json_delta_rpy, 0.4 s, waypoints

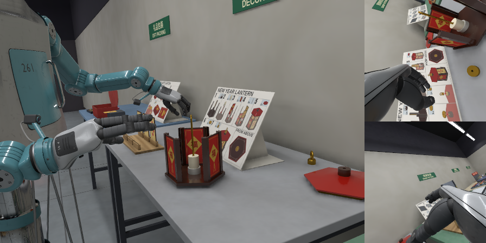R 380 -224 265, 78 61 -13, 60 -68 43, 96, tips 15 -12 123, 21 106 124, 4 106 125. L 490 422 188, 37 48 -79, -85 51 -8, 22, tips 15 -29 124, 21 -65 125, 4 -65 125. Base. Camera 465 -773 385, 2 98 -19, 100 -4 -7

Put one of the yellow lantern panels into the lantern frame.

{"left": {"position": {"x": -41.9, "y": 83.1, "z": -3.2}, "rotation": {"roll": -0.5, "pitch": -0.2, "yaw": 27.1}, "grip": 0.23, "thumb": {"thumb_x": 0.1, "thumb_y": 0.1, "thumb_z": 0.0}}, "base": {"forward": 0.3, "left": -0.2, "turn_left": 0.0}}
